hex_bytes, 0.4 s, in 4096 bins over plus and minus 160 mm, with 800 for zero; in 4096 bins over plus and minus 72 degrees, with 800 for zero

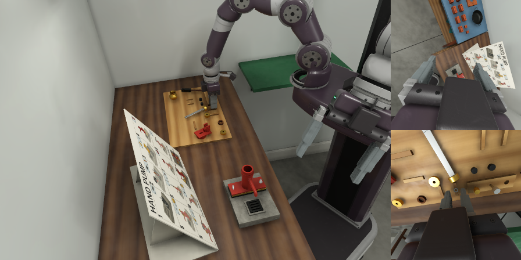R 15 772 1058, 0 100 0, -16 0 99, 24. L 209 412 363, -43 86 -28, -86 -30 41, 94. Base. Camera 815, -5 66 75, 100 8 0

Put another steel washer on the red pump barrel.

800807820800800800BF5800800800800800800000800800800
